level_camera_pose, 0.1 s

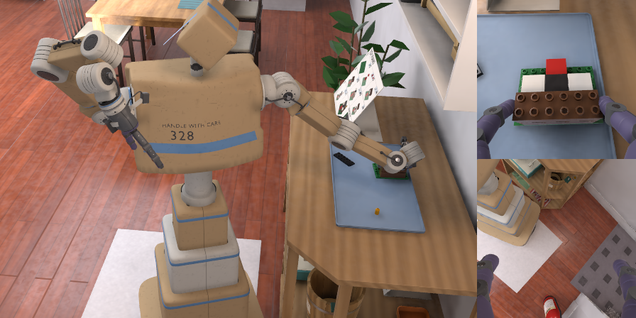R -217 772 1139, 39 92 7, 57 -18 -80, 126, tips 0 -74 146, 0 74 147. L 634 1218 1745, 2 72 69, 100 0 -4, 91, tips 0 54 146, 0 -53 147. Base. Camera 2058, 1 57 82, 100 -2 0
R446693535539592507557482420126t500500500i500500500 L659804686502572569600500496091t500500500i500500500 B500500500

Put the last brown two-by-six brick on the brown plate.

L659804686502572569600501496097t500503500i500496500
